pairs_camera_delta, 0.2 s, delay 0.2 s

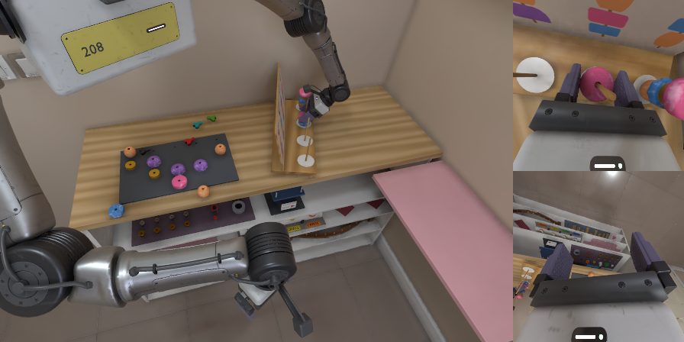R 18 239 582, -1 65 76, -73 52 -45, 94. L 199 -236 1213, -68 44 59, 7 -76 65, 53. Base. Camera 1679, 1 -65 -76

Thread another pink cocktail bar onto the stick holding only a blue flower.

R: position x=+0 y=+0 z=+0 | L: position x=+0 y=+1 z=+2 grip=+13 | base forward=+0 left=+0 turn_left=+0.0
